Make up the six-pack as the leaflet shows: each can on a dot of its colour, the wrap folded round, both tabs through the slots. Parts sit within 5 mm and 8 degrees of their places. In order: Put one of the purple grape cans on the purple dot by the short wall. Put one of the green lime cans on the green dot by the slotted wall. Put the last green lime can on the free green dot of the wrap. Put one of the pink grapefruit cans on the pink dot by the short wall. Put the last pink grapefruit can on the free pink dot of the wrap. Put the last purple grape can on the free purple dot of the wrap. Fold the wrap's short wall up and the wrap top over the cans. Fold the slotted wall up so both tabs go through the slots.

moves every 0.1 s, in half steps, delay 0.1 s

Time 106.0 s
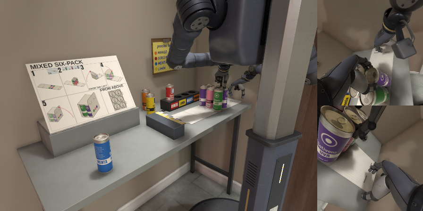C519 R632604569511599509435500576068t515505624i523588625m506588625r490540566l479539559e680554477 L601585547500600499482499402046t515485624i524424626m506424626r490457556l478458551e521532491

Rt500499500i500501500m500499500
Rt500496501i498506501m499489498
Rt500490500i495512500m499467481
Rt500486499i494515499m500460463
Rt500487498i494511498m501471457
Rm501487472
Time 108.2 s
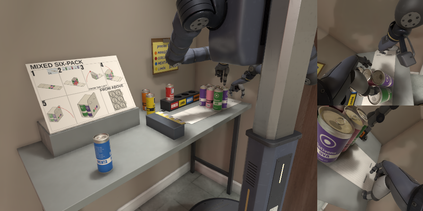C519 R632604569511599509435500576041t515508623i515585624m506544573r490540565l479539559e680554477 L601573547501600499482499402069t515495624i524412626m506411625r490459563l478460556e520529494

Rt498499499m500500501 Lr500500502
Lr500500502l500500502
hold
Lt500502500i499497500m500506499l500500501
Lt500507500i497491500m499522491r500501500
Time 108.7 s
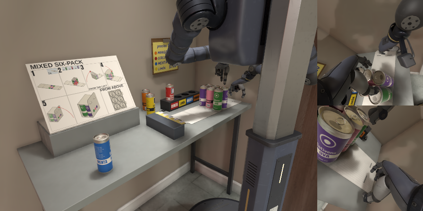C519 R632604569511599509435500576045t513506622i515588623m506544574r490540566l479539560e680554477 L601573547500600499482499402069t515495624i523412626m506411625r490459566l478460559e520529494

Lt500513500i494488500m499541469
Lt500514499i494487498m500535458r500501500
Lt500510499i495492498m501521461
Lt500505499l501501501
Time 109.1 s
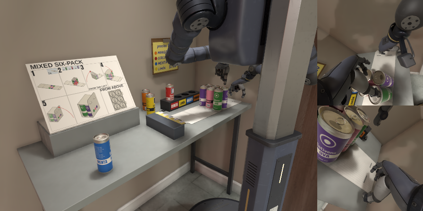C519 R632604569511599509435500576045t513506622i515588623m506544574r490540566l478539560e680554477 L601573547500600499482499402069t515509624i517398625m505453589r490460566l478460559e520529494

Lm500501492
Lm500500497
L498498499t500496501i499504501
L484496493500496500500t500487501i499512501
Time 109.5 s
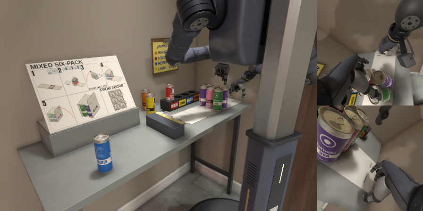C519 R632604569511599509435500576045t513506622i515588623m506544574r490540566l478539560e680554477 L601573547500600499482499402072t515512623i515395624m506456575r490460566l479461560e520529494

L466494485500492500500t500484500i500511501
L438494473500484500500t500487496i500512495e447504486
L413500463500476502500t500490491i500512488e430508475
L397512454500472502500t501488484i501513483e421518461
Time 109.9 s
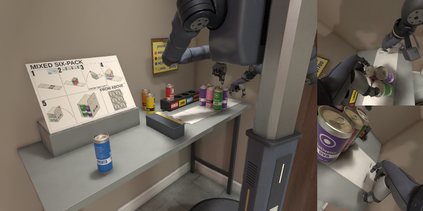C519 R632604569510599509435500576045t513506622i515588623m506544574r490540566l479539560e680554477 L591572543500600500490500400046t515495622i515411623m506456574r490460566l479461560e510530490

L392526449500470500500t501490486i501511487e418526449
L392544449500468500500t500494496i500501500e424528440
L396558452498466500500t500493498i501506499m500500498r500500498l500499498e433528436
L401568455498468500500t500497498i500502498m500501500r500500501l500499500e443528431
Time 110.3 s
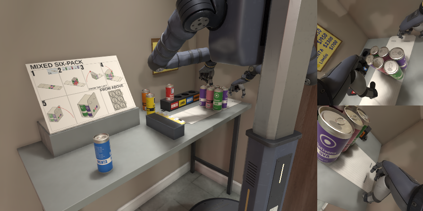C519 R632604569511599509435500576045t513506622i515588623m506544574r490540566l479539560e680554477 L568579533500600500513500401030t516484609i515422611m506456574r490460566l479461560e493536478

L407574456499468502500t500500497i500501496m500500501r500500501e449528430
L410580457500468502500t500500498i500500499m500500501r500500501l500500501e457526430
L412582457500470500500t500497499i501506499r500500499e461522429
L412582457500470500500t501491498i502512497m500500497r500500497l500500497e463518431
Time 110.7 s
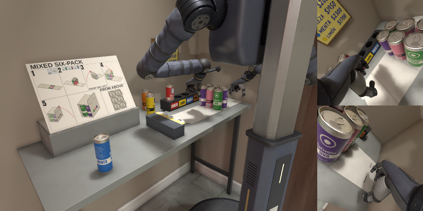C519 R632604569511599509435500576045t513506622i515588623m506544574r490540566l479539560e680554477 L548595524500600500536500407025t516481607i516425608m506456574r490460566l479461560e483541463

L412580457500470500500t500499500i500501500m501500500r500499500l500501500e470514433
L414574459500470502500i499496501m500500501r500500501l500500501e475510438
L419568462500472502500t500504501e479506445
L435554470500476500500
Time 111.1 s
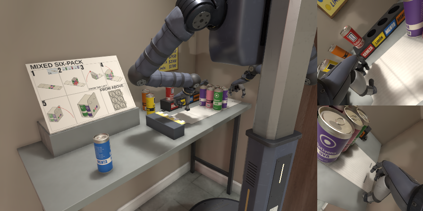C519 R632604569511599509435500576045t513506622i515588623m506544574r490540566l478539560e680554477 L530612515500600500556500417021t516478606i517428608m506456574r490460566l478461560e478543449

L452540478500482500500i500499500
L473526488
L486516493
hold
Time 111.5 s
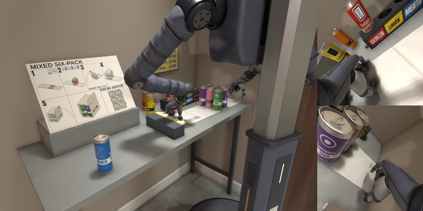C519 R632604569511599509435500576045t513506622i515588623m506544574r490540566l479539560e680554477 L521620511500600500564500423023t517479606i517427608m506456574r490460566l478461560e476544445

L498504499498498500500
L500504498
hold
Lt500496500i500503501
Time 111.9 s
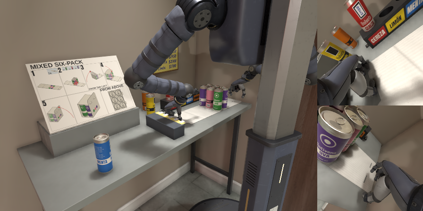C519 R632604569511599509435500576045t513506622i515588623m506544574r490540566l479539560e680554477 L520620510500600500565500424023t517479606i517427607m506456574r490460566l478461560e476544444

R499502502 Lt501488500i501511501
R497502505
R496506507 Lt501491500i501509501
R492508510 L500504500t500504500i500501500
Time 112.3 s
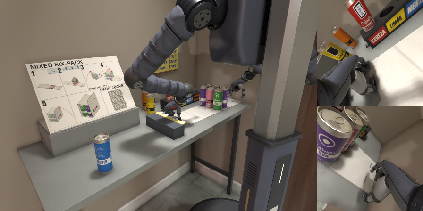C519 R632605570511599509435500576045t513506622i515588623m506544574r490540566l478539560e680554478 L520620510500600500565500424013t517473607i517434608m506456574r490460566l478461560e476544444

R489512515 Lt500502498i500503498m500500498r500500498l501500498
R488514519 Lt500501498i501503498m500500497r500500497
R487518522500502500500e475514516 Lt500498499i500504499m500500497l501500497
R485520522 Lm500500497r500500497
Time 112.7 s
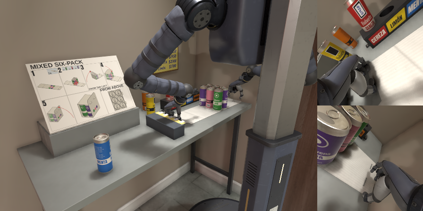C519 R629608574511599509435500576045t513506622i515588623m506544574r490540566l479539560e676556481 L520620511500600500565500424014t517475606i518435607m506456572r490460564l479461558e476544444

R481522523 Lm500500497r500500497l500500497
R482520527 Li501505499m500500497r500500497
R486518528 L502498500500502500500m500500497r500500497l500500498
R489514525 L502488500503502497500m500500497l500499498
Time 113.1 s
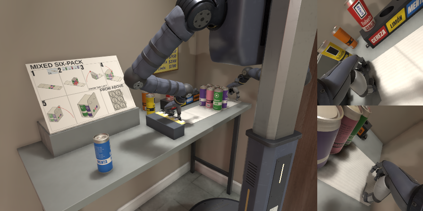C519 R626613579511599509436500576045t513506622i515588623m506544574r490540566l479539560e671558486 L520620511500600500565500424013t517474607i518435608m506456568r490460560l479460555e476544444

R493510522 L504474499508500490500
R494508518 L506462501513500485500t500499499i500503499m500499498r500499499
R497506515 L509448504516500480500t500500499m500499500r499498500e471476480
R498506511 L512434509517500477500m500500501e468472479
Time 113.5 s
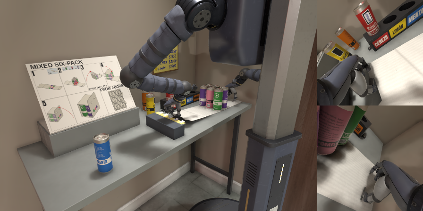C519 R624615583511599509436500576045t513506622i515588623m506544574r490540566l479539560e668558490 L521612511510599508565500424013t516474606i517435608m506456566r490459559l479459553e471541440

R500506508 L520426514519502477500t501499499i501504498e473474480
R499506506 L525422517519502477500t501497500i501505498e477476483
R500506502 L528416522519500477500t501497500i501504499m500500499r500499499e484480493
L534414529518500479500t500497500l500499499
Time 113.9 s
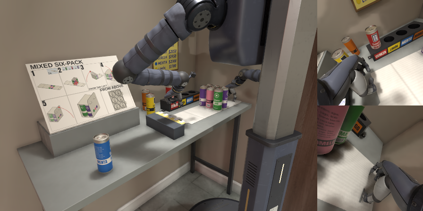C519 R624615584511599509436500577045t513505622i515588623m506544574r490540566l479539560e667558491 L526595515526594522564500423009t517472606i518440606m506456567r490458559l478459553e466535437

L542414537514500482500t500496501i500500502m500500508r500501507l500501506
L549416542511500485500t500496501
L541438536506500492500t500499500i499500501m500500507e514502542
L521472518t500498498i500503498m500500501r500500501l501500501e506498527
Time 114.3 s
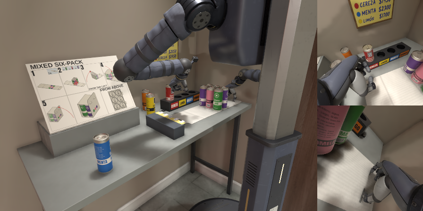C519 R624615584511599509436500577045t513505622i515588623m506544574r490540566l479539560e667558491 L536578523535589529564500423005t517468607i518440608m506456574r490459565l478461559e468535443

L505494505t500500499i500501499m500500501r500500501l501500501
Rt500500499 Lt500498499i500502499m500500499r500500499l501500499
R500500500 Lt500497499i500502499m500500497r500500497l500500497
Rt499500499 Ll500500497
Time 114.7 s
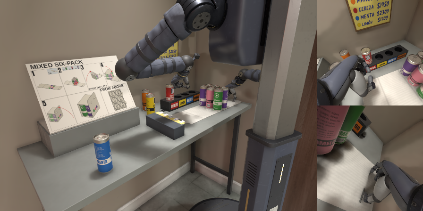C519 R624615584511599509436500577045t513505621i515588623m506544574r490540566l479539560e667558491 L536578524535589530564500424002t517466605i519442607m506457573r490459565l479461558e468535445

Rt501500501 Lm500500497r500500497l501500497
Rt502500501 Lt500498500i500501500m500500497r500500497l501499498
Lm500500497l501499498
Rt504500500 Lt500504502i499494502m500500502r500500504l500501504
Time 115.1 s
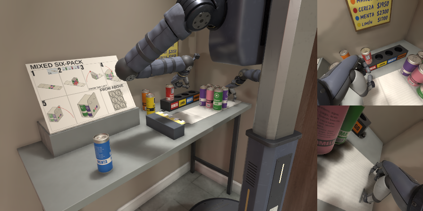C519 R624615584511599509436500577046t514505622i515588623m506544574r490540566l479539560e668558491 L536578524535589530564500424000t517463605i519444606m506456569r490459561l479460555e468535445

Rt502500500 L497508497t500512502i498486501m500500502l500501505
L494518493497500503500t499515502i498484501
L487538487494500508500m500500502
L481556482492500510500t499507501m500500504
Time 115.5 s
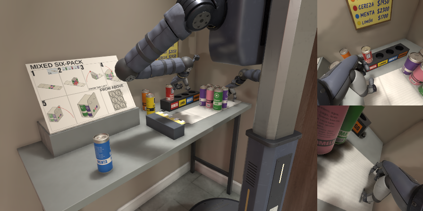C519 R624615585511599509436500577046t515505622i515588623m506544574r490540566l479539560e668558491 L535582522533590528564500424020t517477607i517428608m506457571r490460566l479461560e468536443

Rt501500499 L474574477489500513500t500503500i500498500e503508487
L469586474486500518500e507510494
L467592475483500523500t500500499e513514501
Rt500501499 L469594474479500525500e521520510
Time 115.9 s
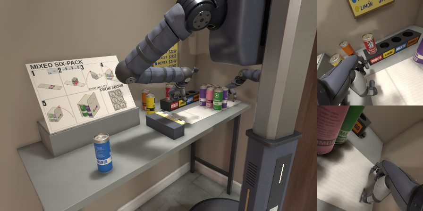C519 R624615584511599509436500576046t515505621i515588623m506544574r490540566l479539560e668558491 L528600517521596518564500423023t517480607i517427608m506457575r490459566l479461560e470538441

Rt500503499 L472586478477500526500e524520515
Rt499503500 L475576479479500525500e525520517
Rt499500501 L479558482482500521500
Rt500498501 L485542487487500515500
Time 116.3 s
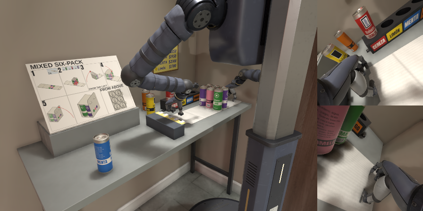C519 R624615584511599509436500577043t514508620i515588623m506544574r490540566l479539560e668558491 L522616512504600503564500423023t517480606i517426608m506457575r490459566l479461560e475542444

L490526492492500510500
L495516497
hold
L500504498
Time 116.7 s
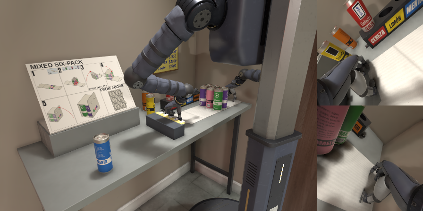C519 R624615584511599509436500577045t515505621i515588623m506544574r490540566l479539560e668558491 L520620511499600500564500423023t517480606i517427607m506457575r490459566l479461560e476544445

hold
Rt499500501 Li499499501
Lt500498500i499502501
Rt502500500 Lt501489500i501510501
Lt501488500i501511501
Rt500500499 Li501511501
Rt501500500 Lt500503500i500500501
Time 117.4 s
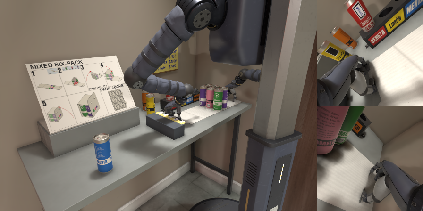C519 R624615584511599509436500577046t515505621i515588623m506544574r490540566l479539560e668558491 L521620511499600500564501423013t517473607i517434608m506457575r490459566l479461560e476544445

Rt499500500 Lt500502498i500502498m500500499r500500499l500500499
Lt500501498i500503498m500500497r500500497l500500497
Rt502500500
Rt502500500 Lt500498500i500504500m500500497r500500497l501500497
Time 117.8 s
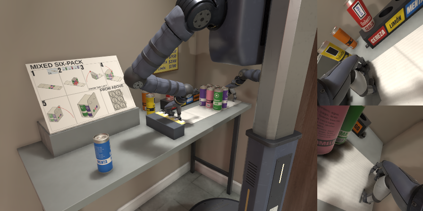C519 R624615585511599509436500577046t514505621i515588623m506544574r490540566l479539560e668558491 L520620511499600500564500423014t517475605i518435607m506457573r490459564l479461558e476544445

Rt500500501 Lm500500497r500500497l501499498
Rt501500500 Lm500500497l501499498
Rt502500500 Lt501498499i501505499m500500497r500500497l500500498
L501500498500500498500m500500497l500500498
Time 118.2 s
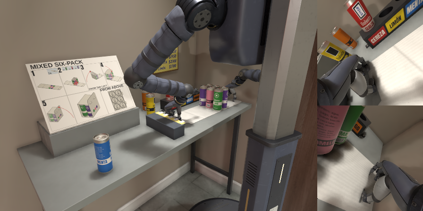C519 R624615584511599509436500577045t515505622i515588623m506544574r490540566l479539560e668558491 L520620511499600500564501423014t517474606i518435607m506456569r490460561l479460555e476544445

Rt500499500 L501492498501500496500m500500497r500499498l500500498
L502484500505500495500
Rt501500500 L502480500506500492500m500499498l500499499
Rt501501499 L502478501506500490500i500504499m500499500l500499500
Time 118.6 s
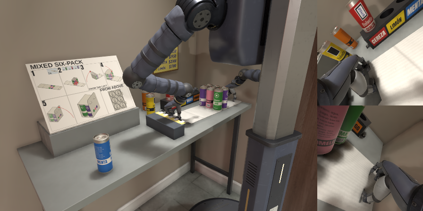C519 R624615585511599509436500576046t515505621i515588623m506544574r490540566l479539560e668558491 L520618510502600502564500423013t517474606i518435608m506456566r490459559l479460553e474543443

Rt500502499 L502478501506500490500m500500501r500500501l500500501
Rt500503499 L505474503508500490500m500500502
Rt499504499 L505468503510500489500t500499499e486486491
Rt499500501 L507466504510500489500e484484492
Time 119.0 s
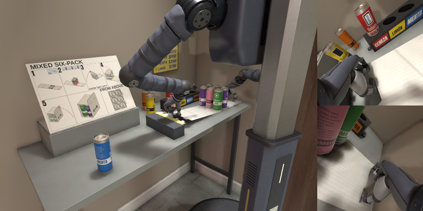C519 R624615584511599509436500576044t515507620i515588623m506544574r490540566l479539560e668558491 L521613511509599507564500423013t517474606i517435608m506456567r490459559l478460554e471540440

Rt500499501 L510466506510500489500t500499500i501505498e485486489
Rt501498501 L507476504508500492500t500498500m500500499r500499499
Rt501498501 Li501506497l500499499
Rt501498500 L505498503m500500498
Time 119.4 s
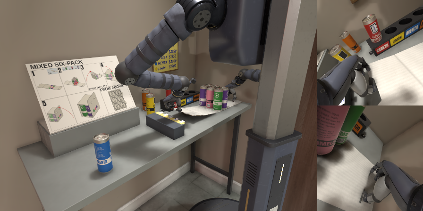C519 R624615584511599509436500577044t514507621i515588623m506544574r490540566l479539560e667558491 L522607512515598513565500424012t517473606i517435609m506456567r490458559l478460554e469538438

L505500503500500500500r499500499
L505498503
Rt500499500 L508484506505500495500
L512464509510500489500
L518448514513500487500
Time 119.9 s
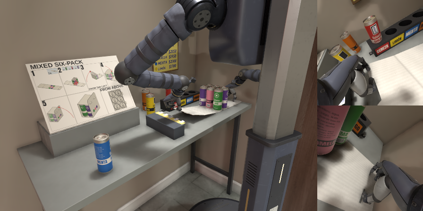C519 R624615584511599509436500576046t514505621i515588623m506544574r490540566l479539560e668558491 L522605512518597515565500424012t517472606i517435609m506456565r489458558l478459553e468537437

Rt501500500 L525438521515502484500
L533430527514502482500e492488508
Rt501501500 L538424532514500482500e494490520
L544422537513500487500e503496530
